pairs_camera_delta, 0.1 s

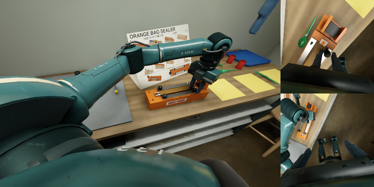R 270 -103 177, 0 70 72, 82 41 -39, 110. L 264 -23 513, 0 70 72, 60 57 -56, 29. Base. Head 34 46. Camera 439, 0 -70 -72

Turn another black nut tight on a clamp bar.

R: position x=+0 y=+0 z=+0 | L: position x=+0 y=+0 z=+0 rotation rx=+0.0 ry=-18.9 rz=-19.3 | base forward=+0 left=+0 turn_left=+0.0
